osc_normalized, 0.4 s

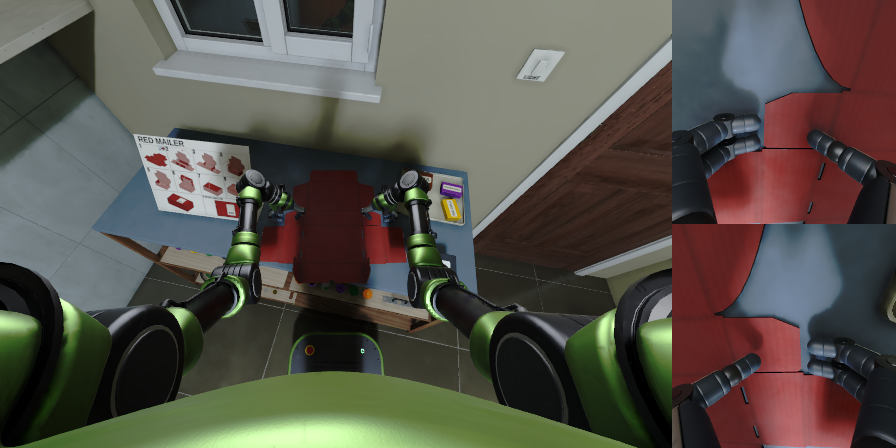R 601 -160 7, 0 9 -100, 0 -100 -9, 45, tips 0 -31 130, 12 31 131, -12 30 131. L 601 192 6, 0 -10 -100, 0 -100 10, 45, tips 0 31 129, 12 -30 131, -12 -30 131. Base. Camera 101 1 833, 50 0 -87, 1 -100 0

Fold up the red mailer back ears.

[0.016, 0.019, -0.035, 0.000, 0.000, 0.000, 0.30, 0.000, 0.000, 0.000, 0.000, 0.000, 0.000, 0.000, 0.000, 0.000, 0.018, -0.011, -0.033, 0.000, 0.000, 0.000, 0.29, 0.000, 0.000, 0.000, 0.000, 0.000, 0.000, 0.000, 0.000, 0.000, 0.000, 0.000, 0.000]
